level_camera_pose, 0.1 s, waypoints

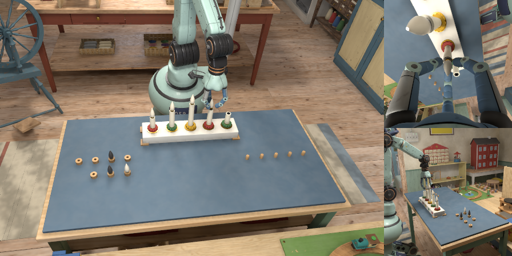R 125 739 920, 1 100 -1, 69 0 73, 24, tips 0 -20 147, 17 10 146, -17 10 147. Base. Camera 913, 4 69 72, 100 -6 0
R531685480501600499569500573024t500500500i500500500m500500500 B500500500

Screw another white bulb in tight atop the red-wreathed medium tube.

R531685480500600499546501589024m501500500
